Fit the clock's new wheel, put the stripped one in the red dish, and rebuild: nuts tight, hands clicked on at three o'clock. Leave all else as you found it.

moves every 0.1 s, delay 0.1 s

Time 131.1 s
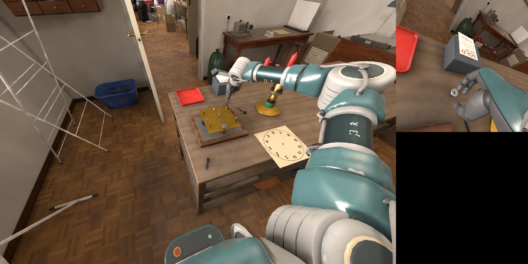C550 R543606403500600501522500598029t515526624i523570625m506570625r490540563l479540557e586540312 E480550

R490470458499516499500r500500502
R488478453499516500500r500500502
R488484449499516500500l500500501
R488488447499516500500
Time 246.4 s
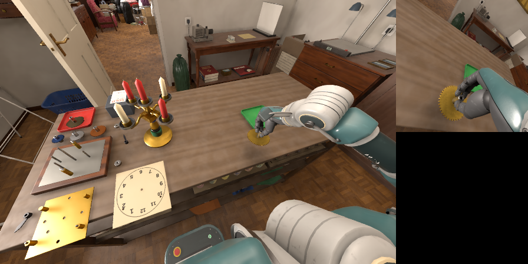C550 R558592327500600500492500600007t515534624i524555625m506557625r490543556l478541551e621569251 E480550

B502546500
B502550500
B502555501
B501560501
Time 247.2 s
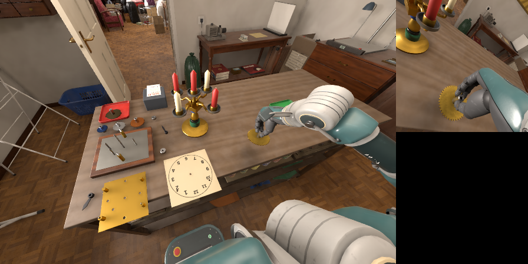C550 R558592327500600500492500600007t515534624i524555625m506557625r490543556l478541551e623569252 E480550

B502573501
B502574501
B502575501
B502575501
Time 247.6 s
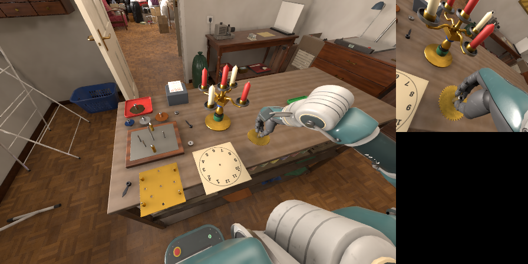C550 R558592327500600500493500600007t515534624i524555625m506557625r490543556l478541551e619569250 E480550

B502573502
Ri500498499 B502571501
B502569501
B502566501
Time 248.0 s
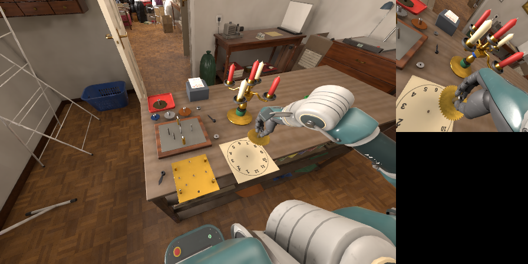C550 R558592327500600500493500600007t515534624i524555625m506557625r490543556l478541551e623569252 E480550

B502563501
B502559501
B502554501
B502549501
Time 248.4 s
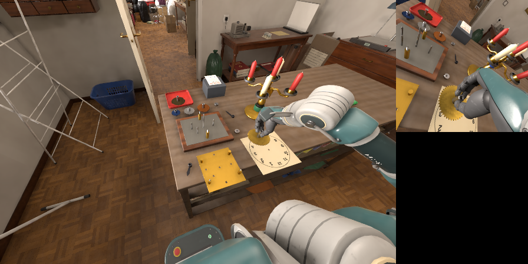C550 R558592327500600500493500600007t515534624i524555625m506557625r490543556l478541551e620569250 E480550

B502543500
B501537500
B501531501
B500525501
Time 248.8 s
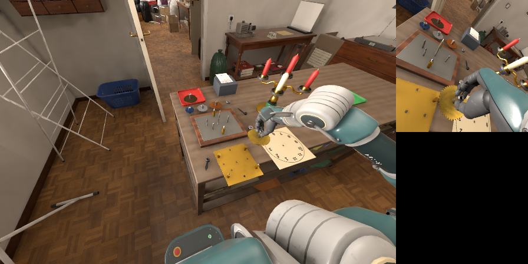C550 R559592328500600500493500600007t515534624i524555625m506557625r490543556l478541551e620569250 E480550

B500518500
B500511500
hold
hold
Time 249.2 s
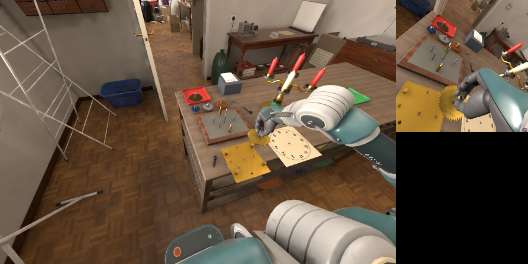C550 R559592328500600500493500600007t515534624i524555625m506557625r490543556l478541551e620569251 E480550

hold
hold
hold
R493498514500499500500
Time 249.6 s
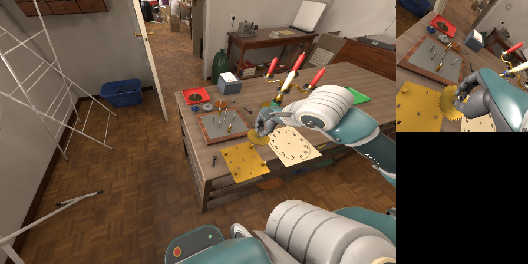C550 R558592327500600500493500600007t515534624i524555625m506557625r490543556l478541551e619569250 E480550

R489499531
R485499544500498500500
R483499548500498500500t500508498m500493497
R482498549500498500500
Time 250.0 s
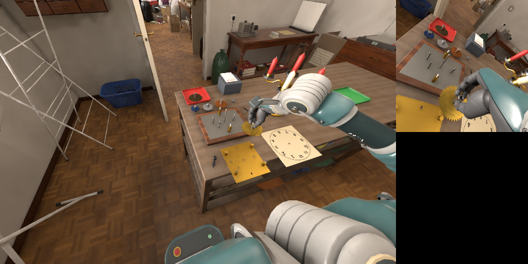C550 R554592341500600500490500600007t515534624i524555625m506557625r490543556l478541551e619561262 E480550

R482497548501498500500
R483497547501498500500
R484499544501498500500
R489508530
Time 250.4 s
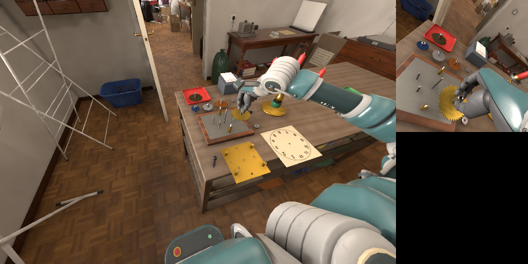C550 R546592364501600499487501599008t515533624i524555625m507557625r490543556l478541551e611549284 E480550

R495515514501499501500
R499511503
hold
hold
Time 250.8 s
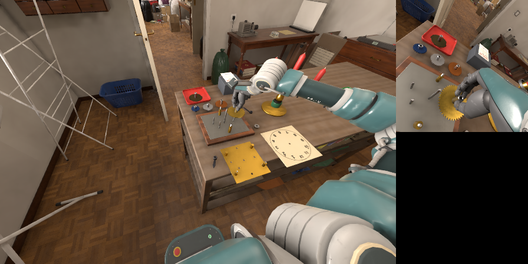C550 R545596368500600500486500599008t515533624i524555625m507557625r490543556l478541551e610548287 E480550

hold
R499502498e499497499
R498505498
hold
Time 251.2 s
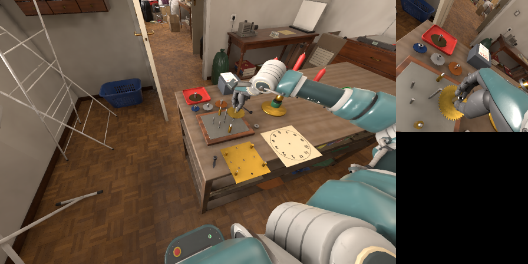C550 R545597368500600500486500599008t515533624i524555625m507557625r490543556l478541551e610548287 E480550

R499501498
R500501498
R500502498
R499503498
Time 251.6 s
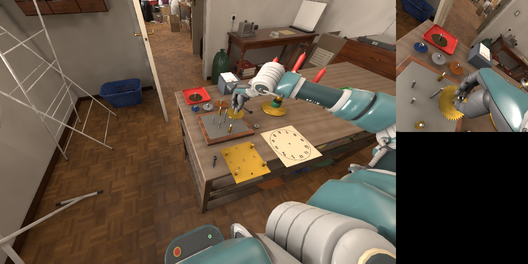C550 R545598368500600500486500599008t515533624i524555625m507557625r490543556l478541551e610548287 E480550

R499504499
R499504499
R499503499
R499502498
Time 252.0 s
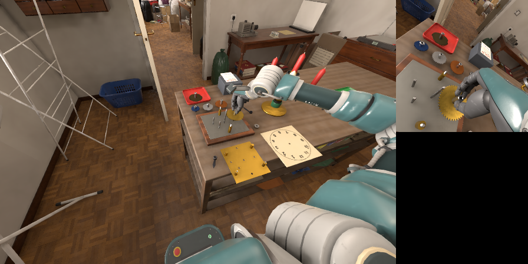C550 R545601368500600500486500599007t515533624i524555625m507557625r490543556l478541551e610548287 E480550

hold
hold
R500498499
hold
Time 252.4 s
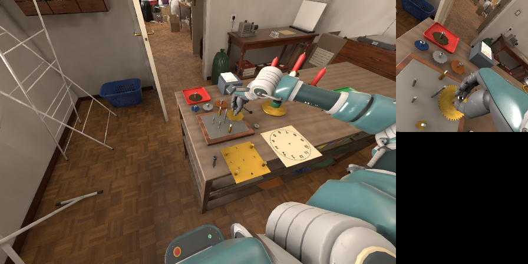C550 R545601368500600500486500599007t515533624i524555625m507557625r490543556l478541551e610548287 E480550

R500501499
R499504499
R499507499
R499509499
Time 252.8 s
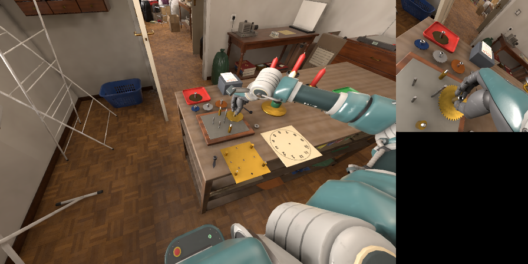C550 R545602368500600500486500599007t515533624i524555625m507557625r490543556l478541551e610548287 E480550

R499511498
R499512498
R499510499
R500508499
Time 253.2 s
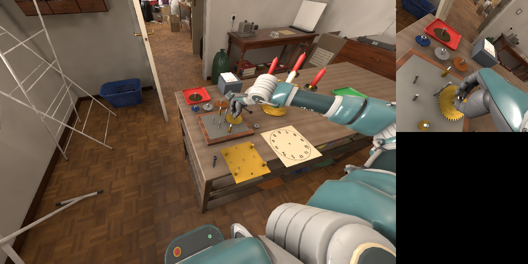C550 R545607368500600500486500599007t515533624i524555625m507557625r490543556l478541551e610549287 E480550

R500506499
R499505499
R499502498
hold
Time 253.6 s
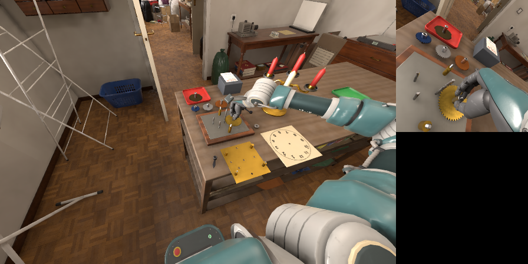C550 R545610368500600500486500599007t515533624i524555625m507556625r490543556l478541551e610549288 E480550

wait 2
R499501499t500505499i500499500m500497499
Rt500501500i500500501m500499500
Rt500499500i500501500m500501500
Rt500499500i500502500m500502500
Rt500498500i500503500m500503500
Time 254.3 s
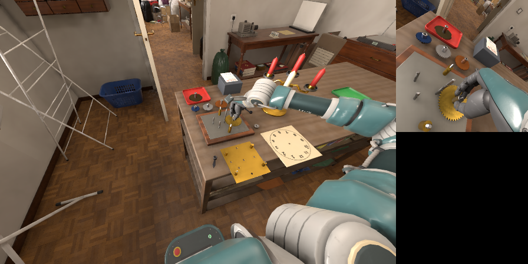C550 R545610368500600500486500599009t515532625i524556626m507557625r490543556l478541551e610549288 E480550

Rt500497500i500503500m500503500
Rt500492500i500510500m500509500r500499504l500500502
Rt500494500i500510500m500509500l500499503
Rr500498507l501497504
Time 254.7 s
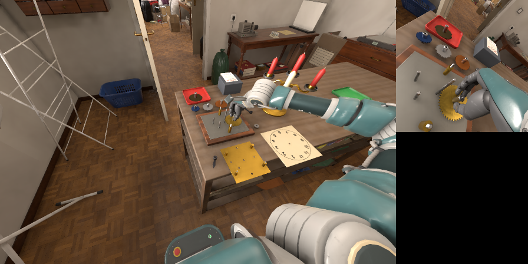C550 R545611368500600500486500599018t515528625i524560625m507562625r490543557l478541551e610549288 E480550

Rl501498505
Rr500501503l500500503
Ri499501500r500500502l500501503
Rr500500502l500500502
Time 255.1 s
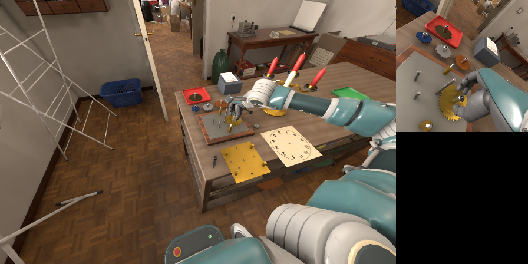C550 R545611368500600500486500599029t515524625i524568625m507569625r490541563l478539557e610549288 E480550

Rr500499502
hold
Rl501500501
hold
R499489499
R499472501
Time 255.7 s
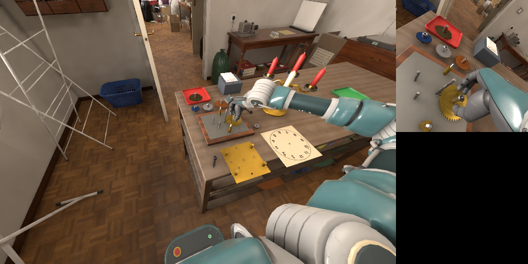C550 R545610368500600500486500599030t515524625i523569625m507569625r490541566l479539560e610549288 E480550

R496467512500499499500
R490475531
R485488547e473481535
R483496553500499500500
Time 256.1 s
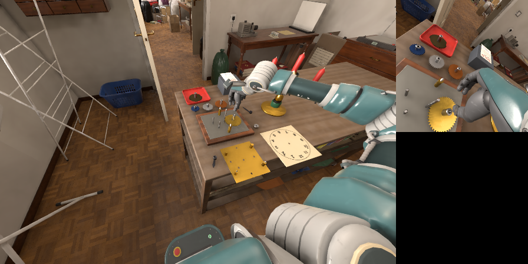C550 R542599377500600500485500599030t515524625i523569625m507569625r490541566l479539560e606546293 E480550

R484501553
R485507551501499500500
R488511543501499500500
R491515530
